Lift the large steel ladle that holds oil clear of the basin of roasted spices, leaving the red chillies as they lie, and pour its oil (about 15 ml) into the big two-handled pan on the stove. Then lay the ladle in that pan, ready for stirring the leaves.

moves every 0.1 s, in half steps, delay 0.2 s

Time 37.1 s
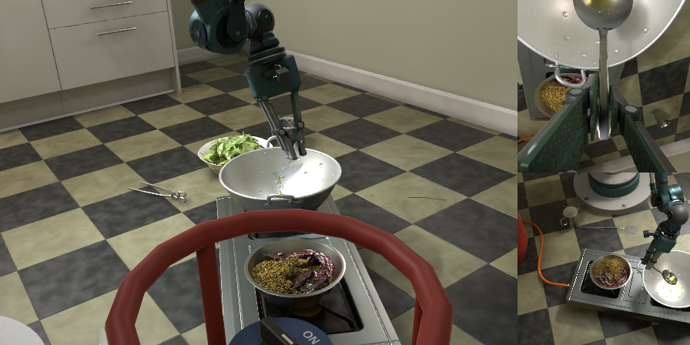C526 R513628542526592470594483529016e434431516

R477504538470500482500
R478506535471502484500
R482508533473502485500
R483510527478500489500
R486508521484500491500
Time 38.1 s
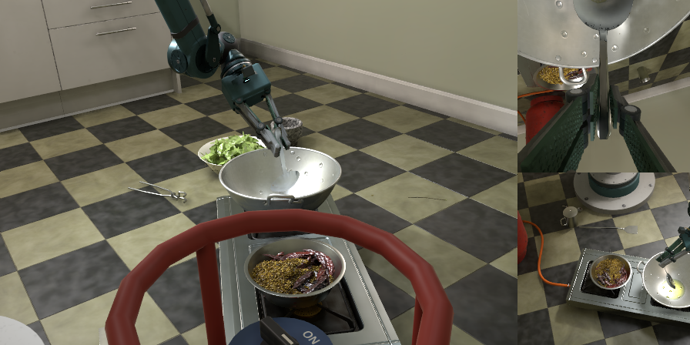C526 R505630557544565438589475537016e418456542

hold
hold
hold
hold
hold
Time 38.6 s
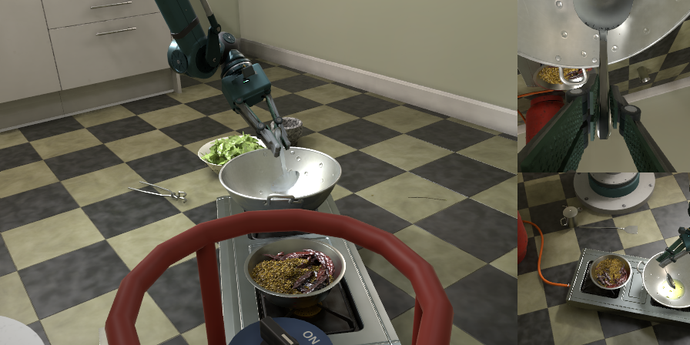C526 R505630557544566439589475537016e418456542

hold
hold
hold
hold
hold
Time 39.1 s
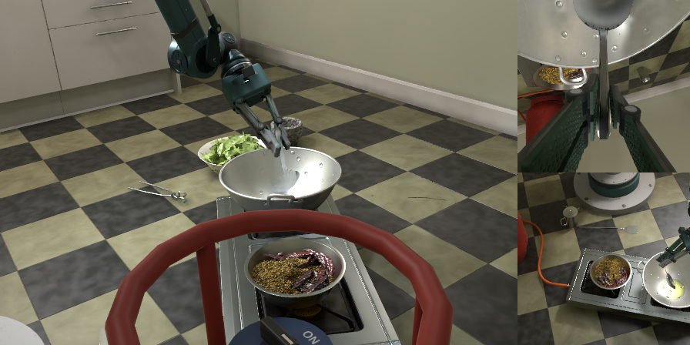C526 R505630557544566439589475537016e418456542

hold
hold
hold
hold
hold
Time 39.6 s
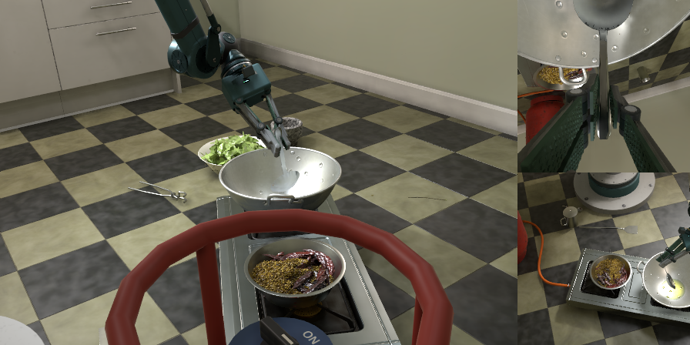C526 R505630557544566439589475537016e418456542

hold
hold
hold
hold
hold
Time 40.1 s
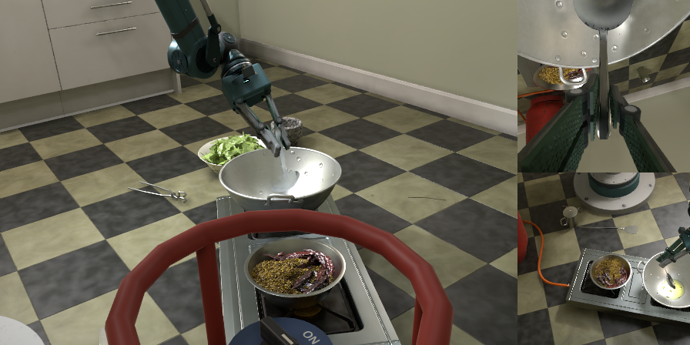C526 R505630557544566439589475537016e418456542

hold
hold
hold
hold
hold
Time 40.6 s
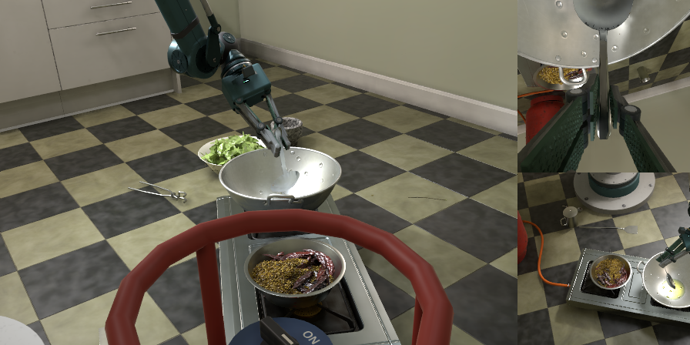C526 R505630557544566439589475537016e418456542

hold
hold
R499504498503502501500
R501508497506504503500
R503514494512506505500
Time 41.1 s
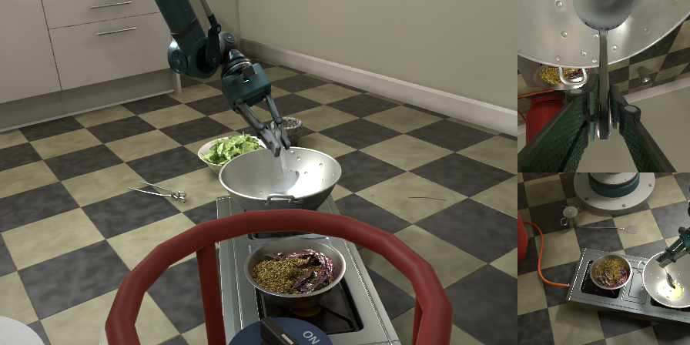C526 R505630557544566439589475537016e418456542

R504520491518508508500
R503528489526510511500
R503534489530512513500
R502538487533512514500
R501540490534512516500
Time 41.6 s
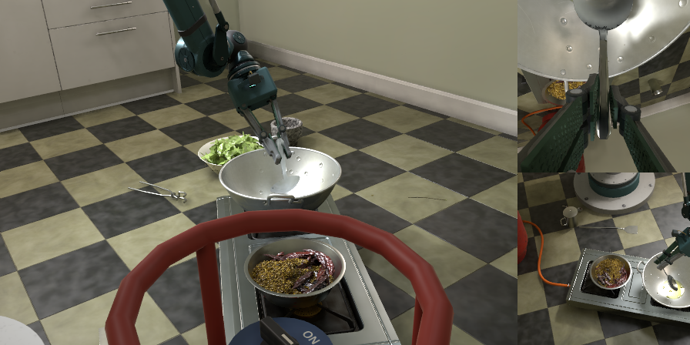C526 R505636555535577447593476526016e422454538

R500542491534514516500
R498544492534514516500
R496546493534514516500
R496546493533514514500
R495544496530512513500
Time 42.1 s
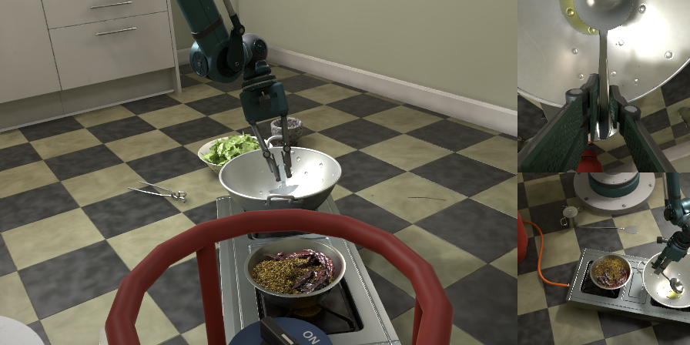C526 R505650552517594471599484506016e433452525

R495540498525510512500
R495536496518508508500
R497532495513504507500
R500526496
R500520496
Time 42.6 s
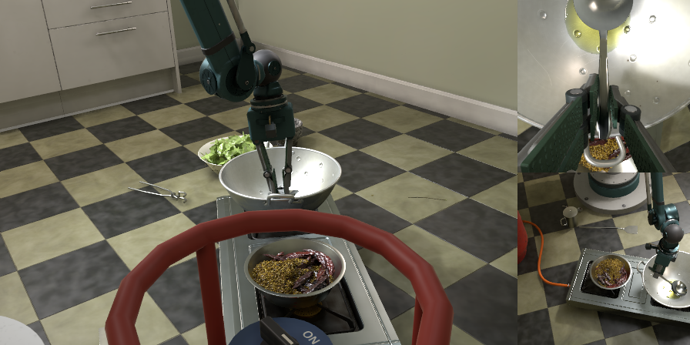C526 R504660551507599488600492495016e439456518

R499512498
R500506500
R500502500
hold
hold
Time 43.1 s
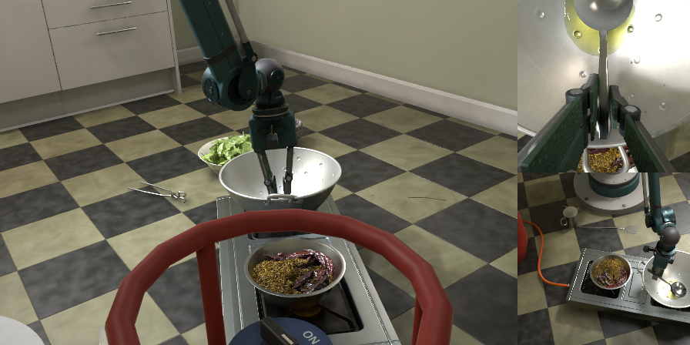C526 R504664550506599489600493495016e441460517

hold
hold
hold
hold
R500500500500500500516
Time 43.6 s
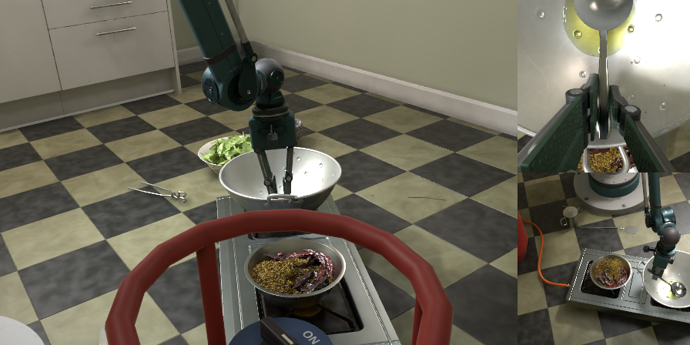C526 R504664550506599489600493495016e441460517

hold
hold
hold
hold
hold
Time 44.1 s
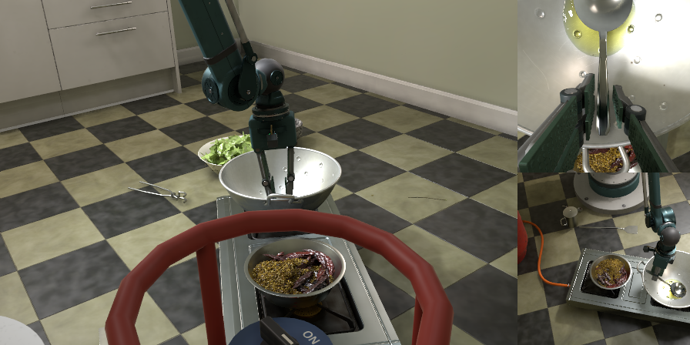C526 R504664550506599489600493495033e441460517

hold
R500494500
R499486503
R498468508
R497450511
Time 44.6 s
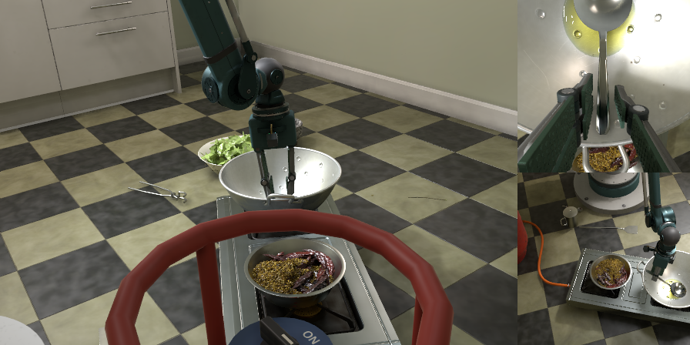C526 R504663551506599489600493495033e441459517

R499432510
R499420507500500500540
R498408505500500500540
R499400503500500500540
R500402500500500500540
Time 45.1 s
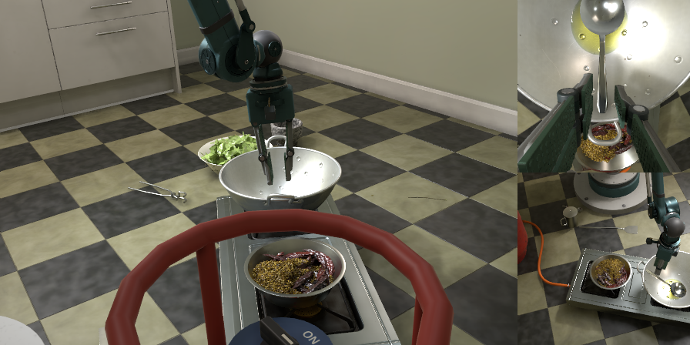C526 R503645553506599489600493495033e438445517

R501410497500500500540
R501432497500500500540
R500454500500500500540
R501478502500500500540
R500492500500500500540
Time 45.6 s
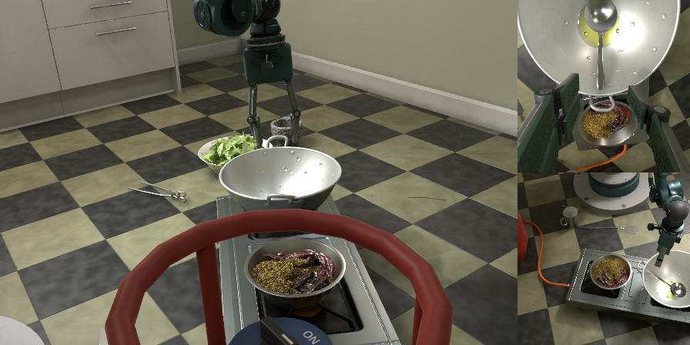C526 R503622553506599489600494495073e433423513

R502500499500500500540
R500502500500500500526
hold
R500500500
hold
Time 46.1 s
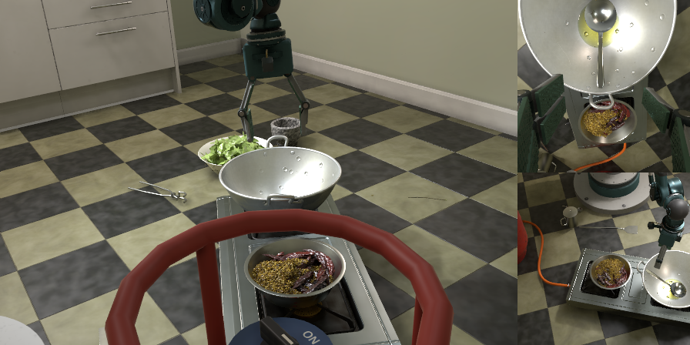C526 R503620553506599489600494495115e432421512

hold
hold
hold
hold
hold
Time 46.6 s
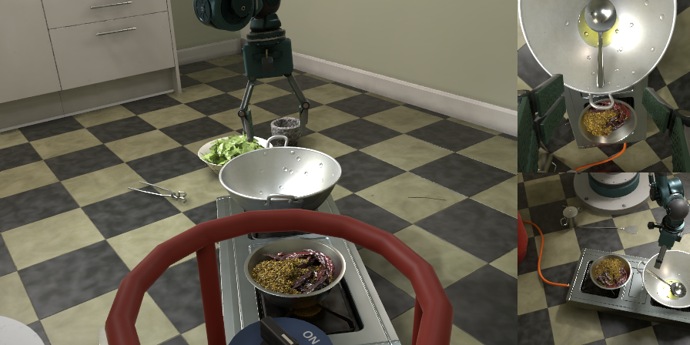C526 R503620553506599489600494495115e432421512

hold
hold
hold
hold
hold
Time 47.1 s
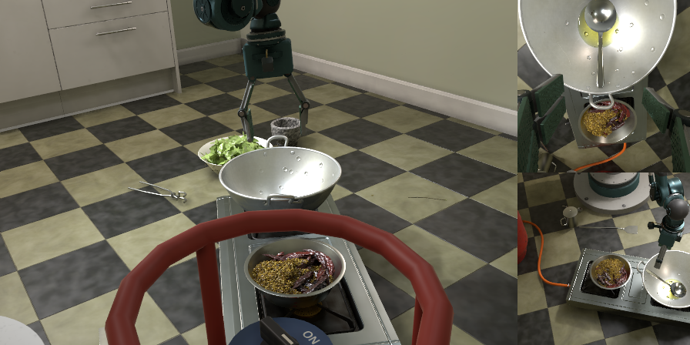C526 R503620553506599489600494495115e432421512

hold
hold
hold
hold
hold
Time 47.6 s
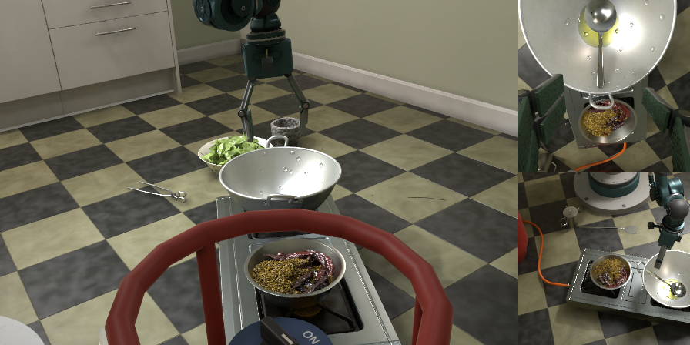C526 R503620553506599489600494495115e432421512

hold
hold
hold
hold
hold
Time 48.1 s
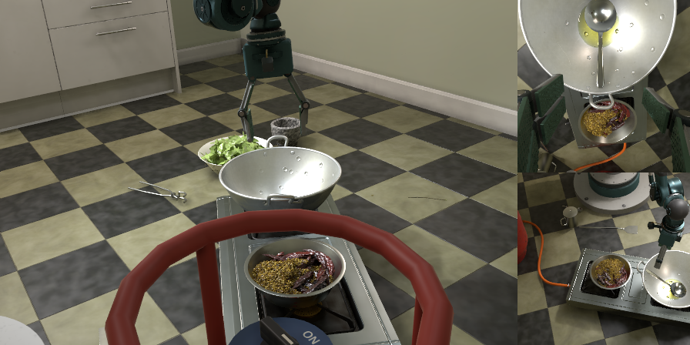C526 R503620553506599489600494495115e432421512

hold
hold
hold
hold
hold
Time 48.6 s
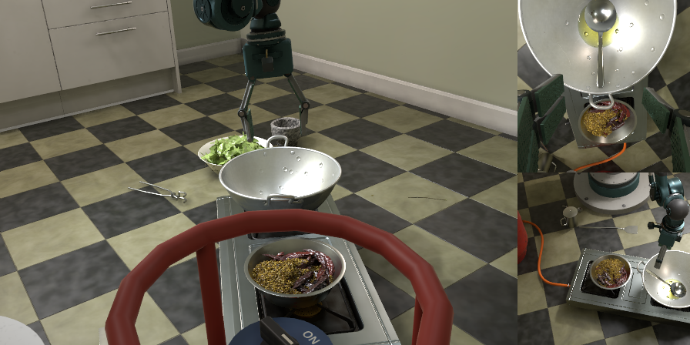C526 R503620553506599489600494495115e432421512

hold
hold
hold
hold
hold
